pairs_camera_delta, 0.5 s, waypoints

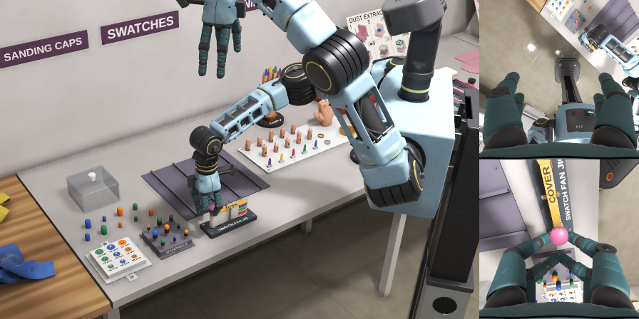R -93 139 1774, -3 84 54, 43 50 -75, 19, tips 18 -17 130, 19 18 131, -19 6 127, -19 -5 127. L -39 -209 1312, -3 84 55, 25 -52 81, 112, tips 19 66 131, 19 -66 131, -19 -66 131, -19 66 131. Base. Camera 1168, 3 -84 -55

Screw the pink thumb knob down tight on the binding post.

R: position x=+1 y=-10 z=+15 rotation rx=-1.7 ry=+50.4 rz=+32.9 grip=-15 thumb thumb_x=+1 thumb_y=+14 thumb_z=-5 index index_x=+0 index_y=-22 index_z=-9 middle middle_x=+0 middle_y=-8 middle_z=-4 ring ring_x=+0 ring_y=+9 ring_z=-4 | L: position x=+1 y=+0 z=+0 rotation rx=+0.0 ry=+0.0 rz=+0.0 | base forward=+0 left=+0 turn_left=+0.0
